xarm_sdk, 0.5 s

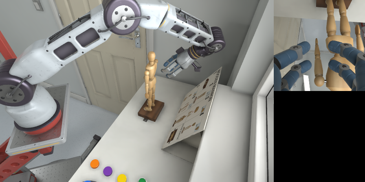R 835 106 279, -54 43 -72, -59 -80 -4, 28, tips 18 -22 146, 18 22 146, -18 23 146, -18 -22 147. Base. Camera 557 -535 774, 13 73 -67, 97 -23 -7
arm.set_servo_cartesian([835.5, 106.4, 278.9, -176.9, 43.9, -34.2])
arm.set_gripper_position(189)
arm.move_thumb(18.4, -21.8, 146.4)
arm.move_index(18.4, 22.3, 146.4)
arm.move_middle(-18.4, 23.3, 146.0)
arm.move_ring(-18.4, -22.0, 146.6)
base.move(0.0, 0.0, 0.0)

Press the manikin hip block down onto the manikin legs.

arm.set_servo_cartesian([816.2, 67.8, 237.7, -178.4, 44.3, -39.4])
arm.set_gripper_position(188)
arm.move_thumb(18.3, -22.4, 146.1)
arm.move_index(18.4, 21.9, 146.3)
arm.move_middle(-18.4, 22.5, 146.0)
arm.move_ring(-18.4, -22.6, 146.4)
